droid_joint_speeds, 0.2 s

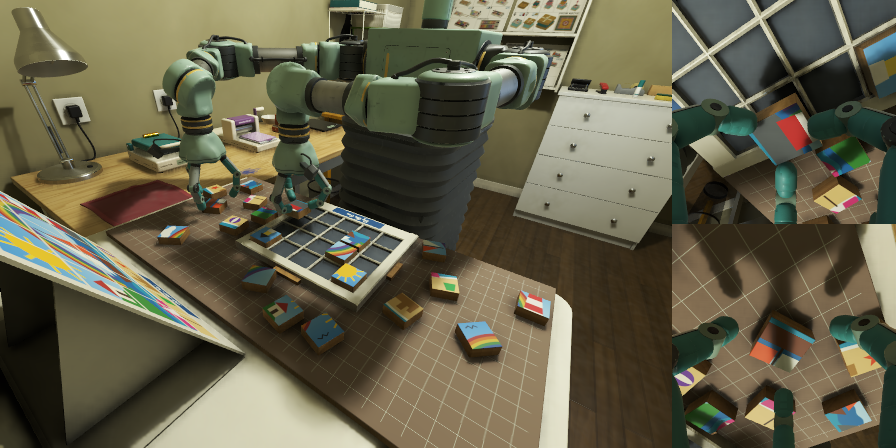R joints 89 47 -96 97 -123 102 -14, 513 -272 51, -1 -1 -100, -84 -54 2, 80, tips 0 -48 146, 42 24 147, -41 24 147. L joints 87 3 -92 95 -127 107 62, 427 -71 58, -2 1 -100, 100 7 -2, 44, tips 0 28 132, 28 -14 132, -28 -14 132. Torso joints 303. Base. Camera 845 359 377, -68 -52 -52, -63 78 4

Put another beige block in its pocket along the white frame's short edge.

[0.00, -0.01, 0.00, 0.02, 0.00, 0.01, 0.02, 0.44, 0.000, 0.000, 0.000, 0.000, 0.000, 0.000, 0.000, 0.000, 0.000, 0.00, 0.02, 0.00, 0.01, 0.00, -0.01, -0.01, 0.79, 0.000, 0.000, 0.000, 0.000, 0.000, 0.000, 0.000, 0.000, 0.000, 0.000, 0.000, 0.000, 0.00]
